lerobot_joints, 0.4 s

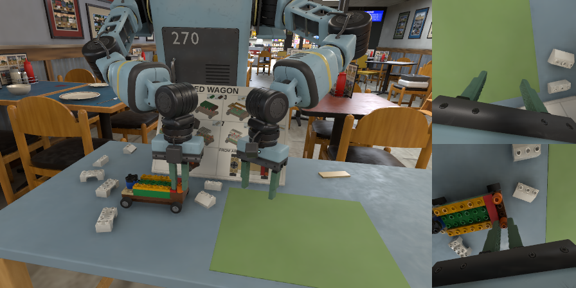R joints 76 2 -82 59 -119 80 60, 506 8 73, 0 0 -100, 4 100 0, 14. L joints 89 33 -108 84 -102 63 -158, 490 201 67, 1 0 -100, -55 -83 0, 65. Torso joints 486. Base. Camera 1044 137 401, -92 -7 -37, -9 100 2
{"right_j1.pos": 75.6, "right_j2.pos": 1.6, "right_j3.pos": -82.4, "right_j4.pos": 58.6, "right_j5.pos": -118.6, "right_j6.pos": 80.1, "right_j7.pos": 60.0, "right_grip.pos": 13, "left_j1.pos": 89.4, "left_j2.pos": 32.9, "left_j3.pos": -107.5, "left_j4.pos": 83.8, "left_j5.pos": -101.9, "left_j6.pos": 62.8, "left_j7.pos": -157.8, "left_grip.pos": 59, "t1.pos": 485.8, "forward.pos": 0.0, "left.pos": 0.0, "turn_left.pos": 0.0}

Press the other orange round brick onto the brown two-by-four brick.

{"right_j1.pos": 75.6, "right_j2.pos": 1.9, "right_j3.pos": -82.5, "right_j4.pos": 59.2, "right_j5.pos": -118.7, "right_j6.pos": 80.2, "right_j7.pos": 60.2, "right_grip.pos": 25, "left_j1.pos": 89.5, "left_j2.pos": 33.0, "left_j3.pos": -107.5, "left_j4.pos": 84.0, "left_j5.pos": -102.0, "left_j6.pos": 62.9, "left_j7.pos": -157.7, "left_grip.pos": 59, "t1.pos": 485.5, "forward.pos": 0.0, "left.pos": 0.0, "turn_left.pos": 0.0}
